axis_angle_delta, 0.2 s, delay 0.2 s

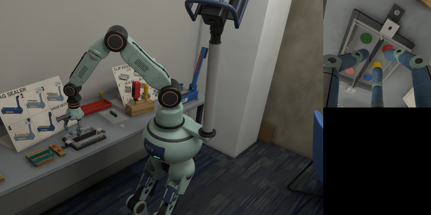R 300 -352 68, -2 1 -100, -2 -100 -1, 30, tips 0 -23 147, 19 11 147, -20 12 146. Base. Camera 1103 882 920, -70 -57 -43, -66 75 8

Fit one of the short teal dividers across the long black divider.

position: 9.6 0.3 0.2; rotation: -0.38 -0.62 0.69 0.7; gripper: 3.1; thumb: 0.0 0.0 0.0; index: 0.1 0.0 0.0; middle: -0.1 0.0 0.0
base: 0.0 0.0 0.0
